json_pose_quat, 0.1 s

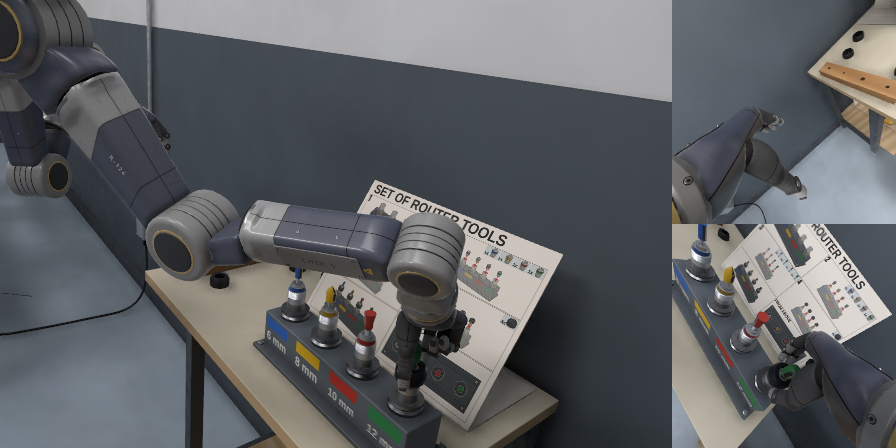R 439 -565 131, 0 -1 -100, 88 47 0, 46, tips 15 16 125, 23 77 125, 6 77 125, -10 40 66, -21 39 59. L 383 338 219, 0 0 -100, -98 19 0, 96, tips 15 12 123, 21 -106 124, 4 -106 125, -13 -107 122, -28 -104 102. Base. Camera -28 -929 529, 61 72 -34, 78 -61 11
{"right": {"position": [0.439, -0.565, 0.131], "rotation": [0.001, 0.513, 0.858, -0.003], "gripper": 0.046, "thumb": [0.015, 0.016, 0.125], "index": [0.023, 0.077, 0.125], "middle": [0.006, 0.077, 0.125], "ring": [-0.010, 0.040, 0.066], "little": [-0.021, 0.039, 0.059]}, "left": {"position": [0.383, 0.338, 0.219], "rotation": [0.001, 0.636, -0.772, 0.001], "gripper": 0.096, "thumb": [0.015, 0.012, 0.123], "index": [0.021, -0.106, 0.124], "middle": [0.004, -0.106, 0.125], "ring": [-0.013, -0.107, 0.122], "little": [-0.028, -0.104, 0.102]}, "base": [0.000, 0.000, 0.000]}

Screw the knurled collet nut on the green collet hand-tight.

{"right": {"position": [0.438, -0.565, 0.132], "rotation": [-0.003, 0.340, 0.940, -0.001], "gripper": 0.037, "thumb": [0.015, 0.021, 0.125], "index": [0.023, 0.072, 0.125], "middle": [0.006, 0.074, 0.125]}}
